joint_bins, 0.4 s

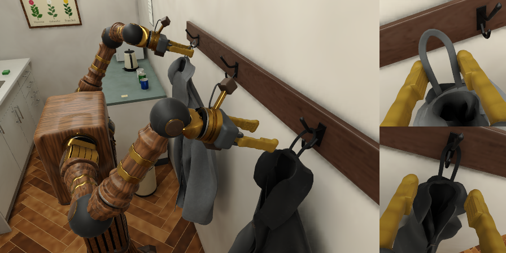R joints 147 76 86 76 -89 -74 0, 485 -573 1692, 93 0 -38, 0 -100 0, 60. L joints 148 10 87 87 78 78 75, 486 -39 1719, 94 -10 -33, -11 -99 0, 36. Torso joints 678. Camera 213 -944 2003, 24 80 -55, 96 -30 0

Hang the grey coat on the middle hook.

128 128 128 128 128 128 128 153 118 79 125 62 126 119 111 68 128
